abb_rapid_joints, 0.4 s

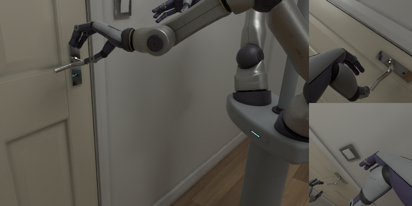R joints -26 -21 128 98 -36 -33, 394 -203 1164, 73 53 -44, 58 -81 -1, 106, tips 16 -12 136, 28 115 137, 5 116 138, -18 116 134. L joints -21 40 93 -20 -30 -18, 719 -6 1075, 73 -28 -63, -42 54 -73, 40, tips 17 -23 137, 25 -79 138, 6 -81 138, -15 -82 134. Camera 735 917 1282, -23 -90 -38, -97 24 2
T_ROB_R: MoveAbsJ [-26.2,-21.3,128.0,98.1,-35.9,-33.3], vmax, fine, tool0;
T_ROB_R: g_MoveTo 105.6;
T_ROB_R: Set_thumb [16.4,-12.2,135.7];
T_ROB_R: Set_index [28.4,114.7,137.3];
T_ROB_R: Set_middle [5.5,115.8,137.9];
T_ROB_R: Set_ring [-17.6,115.8,133.9];
T_ROB_L: MoveAbsJ [-20.6,40.0,92.8,-20.5,-29.9,-17.8], vmax, fine, tool0;
T_ROB_L: g_MoveTo 40.4;
T_ROB_L: Set_thumb [16.9,-22.9,136.7];
T_ROB_L: Set_index [24.9,-78.6,137.9];
T_ROB_L: Set_middle [5.5,-80.9,137.7];
T_ROB_L: Set_ring [-14.6,-82.4,133.8];

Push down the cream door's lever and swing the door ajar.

T_ROB_L: MoveAbsJ [-20.3,40.0,92.7,-21.9,-29.7,-17.4], vmax, fine, tool0;
T_ROB_L: g_MoveTo 43.7;
T_ROB_L: Set_thumb [16.9,-20.9,136.7];
T_ROB_L: Set_index [24.9,-81.6,137.9];
T_ROB_L: Set_middle [5.5,-81.9,137.7];
T_ROB_L: Set_ring [-14.8,-81.7,133.8];
